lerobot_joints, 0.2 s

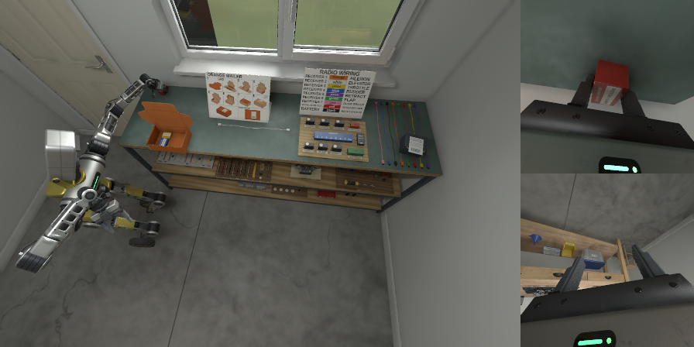R joints 152 43 -113 119 -70 107 -63, 355 -243 203, 30 -44 -85, 82 58 -1, 80. L joints 130 95 -112 51 -120 78 -146, 253 829 18, 8 46 -88, -98 19 1, 44. Torso joints 269. Base. Camera 1075 -474 1233, -5 44 -90, 100 2 -5
{"right_j1.pos": 152.1, "right_j2.pos": 42.7, "right_j3.pos": -113.4, "right_j4.pos": 118.6, "right_j5.pos": -70.1, "right_j6.pos": 106.6, "right_j7.pos": -63.2, "right_grip.pos": 73, "left_j1.pos": 129.7, "left_j2.pos": 95.3, "left_j3.pos": -112.2, "left_j4.pos": 51.2, "left_j5.pos": -119.7, "left_j6.pos": 78.4, "left_j7.pos": -145.9, "left_grip.pos": 40, "t1.pos": 269.0, "forward.pos": 0.0, "left.pos": 0.0, "turn_left.pos": 0.0}

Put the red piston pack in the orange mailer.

{"right_j1.pos": 152.1, "right_j2.pos": 42.7, "right_j3.pos": -113.4, "right_j4.pos": 118.6, "right_j5.pos": -70.1, "right_j6.pos": 106.6, "right_j7.pos": -63.2, "right_grip.pos": 73, "left_j1.pos": 129.7, "left_j2.pos": 95.3, "left_j3.pos": -112.2, "left_j4.pos": 51.2, "left_j5.pos": -119.7, "left_j6.pos": 78.4, "left_j7.pos": -145.9, "left_grip.pos": 35, "t1.pos": 269.0, "forward.pos": 0.2, "left.pos": 0.0, "turn_left.pos": 0.0}
